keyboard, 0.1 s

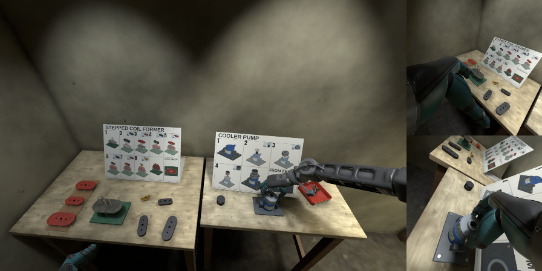R 310 713 465, 0 100 0, -94 0 33, 45, tips 19 15 124, 24 77 125, 6 73 125, -10 43 56. L -214 468 127, 30 78 55, 86 4 -51, 96, tips 15 12 123, 21 -106 124, 4 -106 125, -13 -107 122. Base. Camera 798, 0 62 79, 100 0 0

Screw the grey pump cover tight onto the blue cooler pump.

R> x14 thumb 0 -4 2 index 1 3 1 middle 0 2 1
